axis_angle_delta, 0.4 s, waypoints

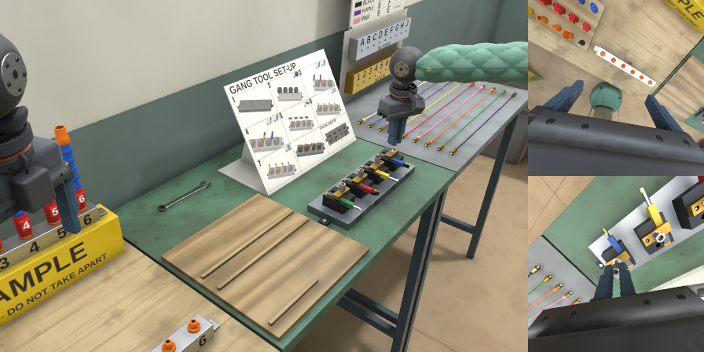R 471 -915 965, 0 0 -100, 65 76 -1, 12. L 743 6 1207, 0 0 -100, 0 -100 0, 110. Camera 350 268 1559, 33 -78 -53, -92 -40 0

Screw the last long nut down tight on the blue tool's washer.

right position: 0.1 0.0 -0.9; rotation: 0.78 0.19 -0.60 0.1; gripper: 0.9
left position: 0.0 -0.1 0.0; rotation: 0.82 0.57 0.06 0.1
